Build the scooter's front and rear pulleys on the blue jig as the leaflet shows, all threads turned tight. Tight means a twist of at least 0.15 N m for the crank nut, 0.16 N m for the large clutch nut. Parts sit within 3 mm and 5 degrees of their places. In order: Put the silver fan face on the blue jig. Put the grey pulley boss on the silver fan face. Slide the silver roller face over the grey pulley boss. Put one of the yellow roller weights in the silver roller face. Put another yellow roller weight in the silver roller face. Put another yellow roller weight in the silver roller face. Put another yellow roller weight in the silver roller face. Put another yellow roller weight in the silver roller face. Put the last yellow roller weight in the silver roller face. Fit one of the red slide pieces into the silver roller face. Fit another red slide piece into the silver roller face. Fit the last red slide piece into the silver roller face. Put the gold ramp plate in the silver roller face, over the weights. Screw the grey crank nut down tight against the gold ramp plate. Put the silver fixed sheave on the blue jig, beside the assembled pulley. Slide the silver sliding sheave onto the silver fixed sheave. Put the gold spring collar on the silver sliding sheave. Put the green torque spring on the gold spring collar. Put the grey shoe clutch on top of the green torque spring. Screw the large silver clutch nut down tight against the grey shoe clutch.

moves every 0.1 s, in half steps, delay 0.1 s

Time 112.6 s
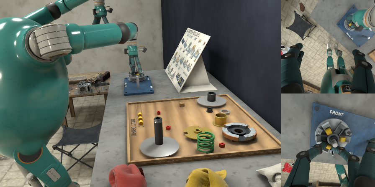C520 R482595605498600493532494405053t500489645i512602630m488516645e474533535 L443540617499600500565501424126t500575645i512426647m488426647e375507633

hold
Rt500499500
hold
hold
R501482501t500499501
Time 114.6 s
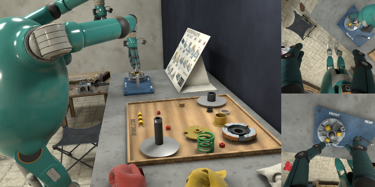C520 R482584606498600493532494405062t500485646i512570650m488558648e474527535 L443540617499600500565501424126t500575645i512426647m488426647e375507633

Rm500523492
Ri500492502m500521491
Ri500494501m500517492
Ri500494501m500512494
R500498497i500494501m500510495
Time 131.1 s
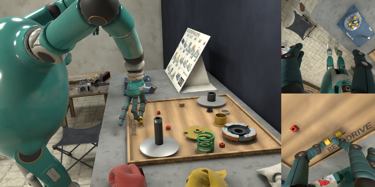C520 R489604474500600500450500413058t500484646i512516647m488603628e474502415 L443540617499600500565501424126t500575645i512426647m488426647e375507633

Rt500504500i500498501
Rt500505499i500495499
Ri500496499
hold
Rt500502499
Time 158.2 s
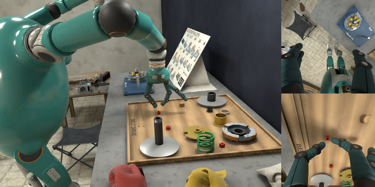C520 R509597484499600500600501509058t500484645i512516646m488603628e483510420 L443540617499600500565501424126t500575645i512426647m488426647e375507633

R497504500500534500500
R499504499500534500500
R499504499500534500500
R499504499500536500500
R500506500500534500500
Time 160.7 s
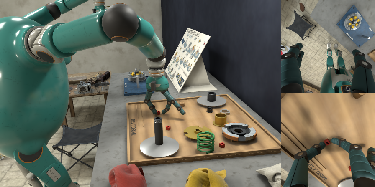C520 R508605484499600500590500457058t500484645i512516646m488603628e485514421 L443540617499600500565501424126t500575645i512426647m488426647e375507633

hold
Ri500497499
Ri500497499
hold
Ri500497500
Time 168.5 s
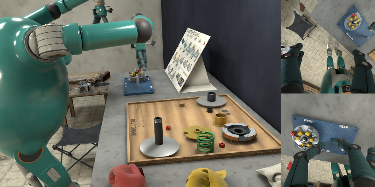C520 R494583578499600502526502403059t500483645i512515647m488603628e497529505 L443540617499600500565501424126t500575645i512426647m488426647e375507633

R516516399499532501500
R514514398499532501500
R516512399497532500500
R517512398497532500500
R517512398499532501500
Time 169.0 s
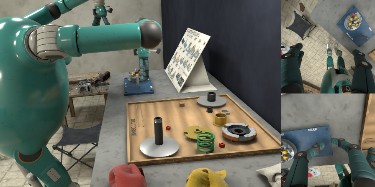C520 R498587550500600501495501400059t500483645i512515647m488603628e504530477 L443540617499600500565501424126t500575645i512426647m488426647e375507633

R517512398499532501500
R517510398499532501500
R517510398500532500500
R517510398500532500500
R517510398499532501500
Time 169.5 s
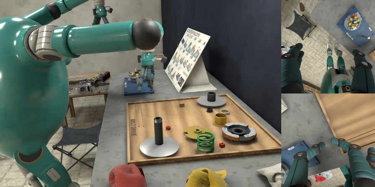C520 R503590521500600502464501407059t500483645i512515647m488603628e501526448 L443540617499600500565501424126t500575645i512426647m488426647e375507633

R518510396499532501500
R518510396497532500500
R517508398497532500500
R517506398499532501500
R517504395500532500500
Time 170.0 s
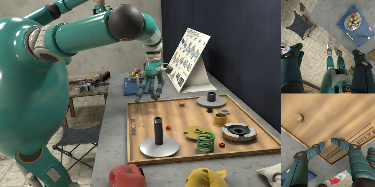C520 R507593493500600500437500422059t500483645i512515647m488603628e488514425 L443540617499600500565501424126t500575645i512426647m488426647e375507633

R516502396500532500500
R517502398499532501500
R518506399497532500500
R517508400499530499500e454468479
R513514419500526500500
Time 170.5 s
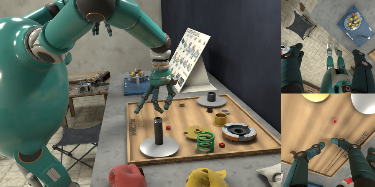C520 R512595461499600500415499448059t500483645i512515647m488603628e469498413 L443540617499600500565501424126t500575645i512426647m488426647e375507633

R508522447500518500500
R503526470499510501500
R501522490499506501500
R500516500
hold
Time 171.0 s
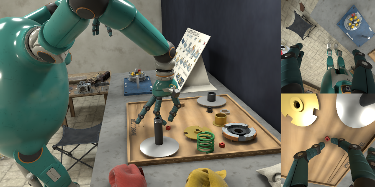C520 R513600454498600500410499457059t500483645i512515647m488603628e468498412 L443540617499600500565501424126t500575645i512426647m488426647e375507633

hold
Rt500501500i500502500
hold
Ri500501500
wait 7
R501510501500498497500
R503520503
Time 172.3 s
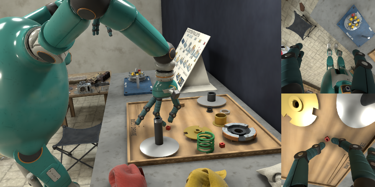C520 R513600454499600500410499457059t500484645i512516647m488603628e469498413 L443540617499600500565501424126t500575645i512426647m488426647e375507633

R501522501
R500516500
R499510499
R499506499
R500504497
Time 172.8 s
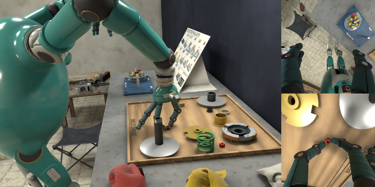C520 R514605454500600500410500456059t500484645i512516647m488603628e471500413 L443540617499600500565501424126t500575645i512426647m488426647e375507633

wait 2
Ri500501500
Rt500502501
Rt500504500i500495499
hold
Rt500505499
Rt500506498i500498499
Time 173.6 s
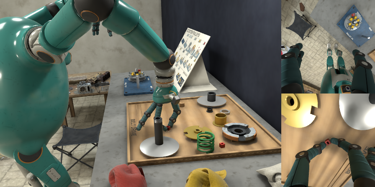C520 R514605454500600500410500456054t500487645i512513646m488603628e471500413 L443540617499600500565501424126t500575645i512426647m488426647e375507633

Ri500498499
Rt500503499
Ri500496498
hold
hold
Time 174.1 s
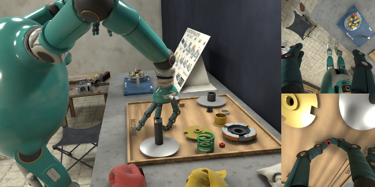C520 R514605454500600500410500456051t500490645i512513646m488603628e471500413 L443540617499600500565501424126t500575645i512426647m488426647e375507633

R499480504i499497499
R498460514i499497499
R493460545500504500500
R488472577499506501500
R486482597499506501500
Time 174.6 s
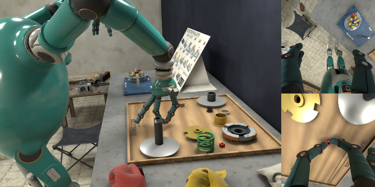C520 R513599458500600500410500457051t500489645i512513646m488603628e470499413 L443540617499600500565501424126t500575645i512426647m488426647e375507633

R486490605500506500500
R485494609500508500500
R483494608501508501500
R483492608501508501500
R485490607499508501500e560550568
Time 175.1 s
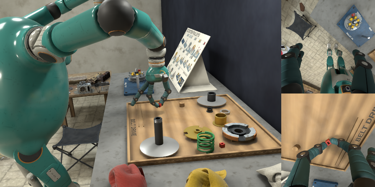C520 R509595487499600499407499463051t500489645i512513646m488603628e484511421 L443540617499600500565501424126t500575645i512426647m488426647e375507633

R485488607499508501500
R483486608500506500500
R483486608500506500500
R485484607500508500500
R485484607500508500500
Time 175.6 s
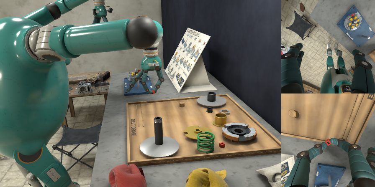C520 R504592516499600498405498469051t500489645i512513646m488603628e499524443 L443540617499600500565501424126t500575645i512426647m488426647e375507633

R482486607500506500500
R483486605500506500500
R485484607500508500500
R485484607500508500500
R483486605499506499500e489496608
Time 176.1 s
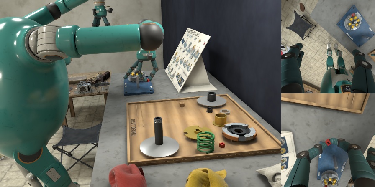C520 R500587546499600497403498476051t500489645i512513645m488603628e504530472 L443540617499600500565501424126t500575645i512426647m488426647e375507633

R483486605499506499500
R485484607501508499500
R485486607503508500500
R485486607500506500500
R486492602500506500500
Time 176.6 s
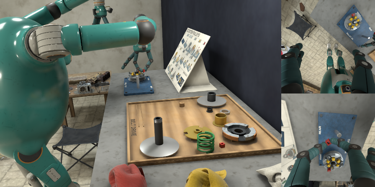C520 R496583576499600497401498483051t500489645i512513645m488603628e498529503 L443540617499600500565501424126t500575645i512426647m488426647e375507633

R488498594501506499500
R493514565501506499500
R497530533
R500532511
R500522503
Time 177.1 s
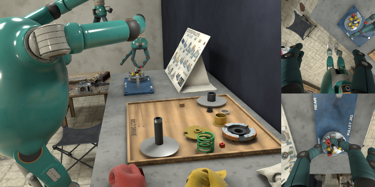C520 R492585596498600496401498488051t500489645i512513645m488603628e485529524 L443540617499600500565501424126t500575645i512426647m488426647e375507633

R501510501
hold
hold
hold
hold
hold
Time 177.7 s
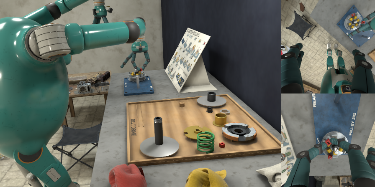C520 R493588597499600497401498488051t500489645i512513646m488603628e485531524 L443540617499600500565501424126t500575645i512426647m488426647e375507633

hold
R500506497500500497500
R500512497
R501512499500500497500
R500510500
hold
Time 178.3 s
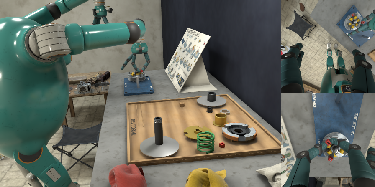C520 R493590597501600497401500488051t500489645i512513645m488603628e485532524 L443540617499600500565501424126t500575645i512426647m488426647e375507633

hold
R500500500
hold
hold
R500508500
R500514500
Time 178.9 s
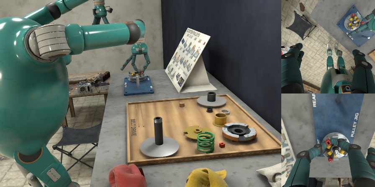C520 R493591597501600497401500488051t500489645i512513645m488603628e485532524 L443540617499600500565501424126t500575645i512426647m488426647e375507633

R500510500
R500502500
hold
hold
Rt500498499i500502499
hold
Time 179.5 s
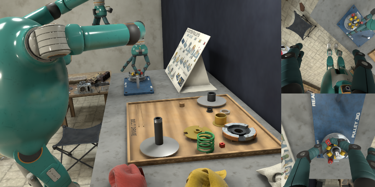C520 R493593597501600497401500488051t500489645i512513645m488603628e485533524 L443540617499600500565501424126t500575645i512426647m488426647e375507633

Rt500498499
Rt500497500i500503500
Rt500497501i500504501
Ri500502501
Rt500499501
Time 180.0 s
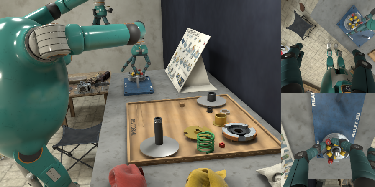C520 R493593597501600497401500488057t500486644i512516645m488603628e485533524 L443540617499600500565501424126t500575645i512426647m488426647e375507633

Ri500500501
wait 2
R500478500500498500500
R501456496
R509454473500494500500
R517470444500490500500i500501500
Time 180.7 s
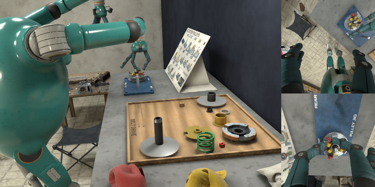C520 R493587596501600497401500486059t500485645i512517646m488603628e486531523 L443540617499600500565501424126t500575645i512426647m488426647e375507633

R526488420500488500500
R531502403499484501500
R534506397499482501500
R532506396500484500500
R532508396500484500500
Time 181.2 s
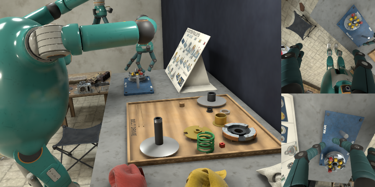C520 R501585571502600497404501472059t500485645i512518646m488603628e499529501 L443540617499600500565501424126t500575645i512426647m488426647e375507633

R532508396499484501500
R534508397499484501500
R534506397500484503500
R534504397501484501500
R534504397500484500500
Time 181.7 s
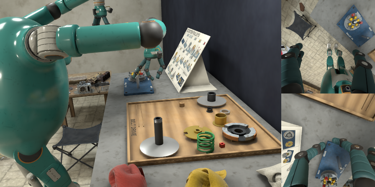C520 R510587542501600498409500458059t500485645i512518646m488603628e504528472 L443540617499600500565501424126t500575645i512426647m488426647e375507633

R535504399499484501500
R535502399499484501500
R533502399500484500500
R534502397500484500500
R534502397501484501500
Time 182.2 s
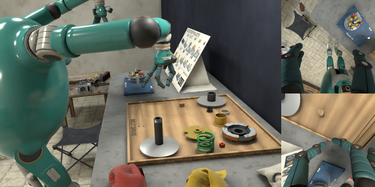C520 R519588514501600498417500444059t500485645i512518646m488603628e499524445 L443540617499600500565501424126t500575645i512426647m488426647e375507633

R534504397501484501500
R534502397500484500500
R534502397500484500500
R534502397500484500500
R534500397500482500500
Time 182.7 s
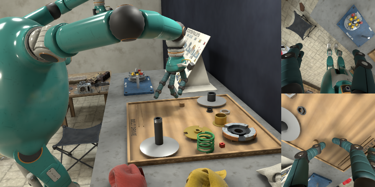C520 R529589485500600500426500432059t500485645i512518646m488603628e488515426 L443540617499600500565501424126t500575645i512426647m488426647e375507633

R535500399500482500500
R535498396500484500500
R534496397500484500500
R534496397500484500500
R534496397499482501500
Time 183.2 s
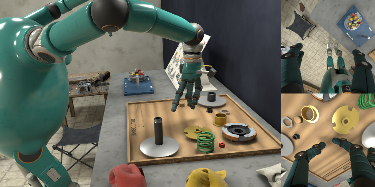C520 R538588457499600500438500422059t500485645i512518646m488603628e479507418 L443540617499600500565501424126t500575645i512426647m488426647e375507633

R534496394497482500500
R532498396499484499500
R531502400500484500500
R529518411500484500500
R522538433500486500500
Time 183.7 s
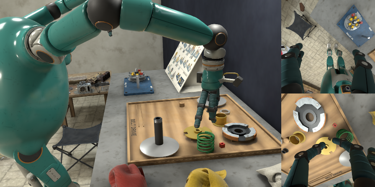C520 R547588428499600501451500413059t500485645i512518646m488603628e477506416 L443540617499600500565501424126t500575645i512426647m488426647e375507633

R514548459499488499500
R507548481499490499500
R501538493
R500524500
hold
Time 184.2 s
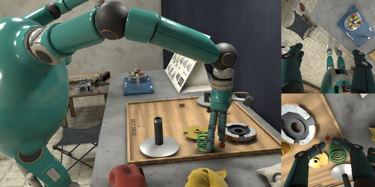C520 R550600420499600501458500409059t500485645i512518646m488603628e481512417 L443540617499600500565501424126t500575645i512426647m488426647e375507633

R499504501
hold
R500500500
Ri500498500
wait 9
R500492500500490500500
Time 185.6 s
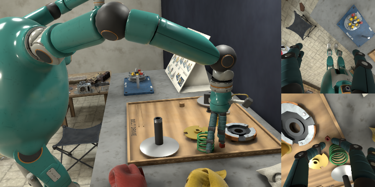C520 R550601420499600500458500409058t500485645i512516646m488603628e481512418 L443540617499600500565501424126t500575645i512426647m488426647e375507633

R501484499500478500500
R503488497500470500500
R501500496500466500500
R501510496500476500500
R501514499500488500500
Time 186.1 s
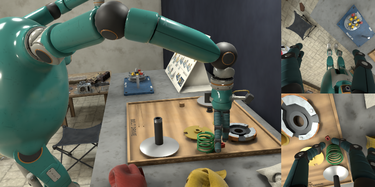C520 R550599420499600500480500402058t500485645i512516646m488603628e481512417 L443540617499600500565501424126t500575645i512426647m488426647e375507633

R500510500500494500500
hold
hold
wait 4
R500510503500502500500
R499520504
